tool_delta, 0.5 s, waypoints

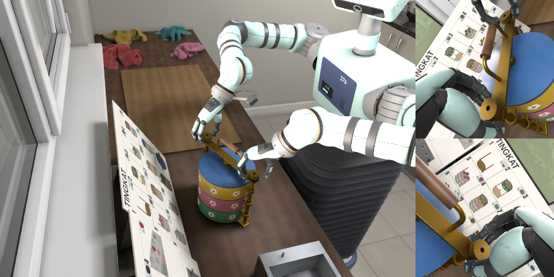R 31 581 740, 1 100 1, -80 1 -60, 35, tips 12 16 104, 18 63 106, 3 64 106. L 152 582 592, 1 100 0, 99 -1 -13, 36, tips 13 -15 104, 19 -64 106, 3 -63 105. Base. Camera 796, 3 62 78, 100 -5 0

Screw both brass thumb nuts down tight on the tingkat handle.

R498500500500500384501t500500500i500501500m500499500 L500498499501501389499t500500500i499501500m500499500 B500500500
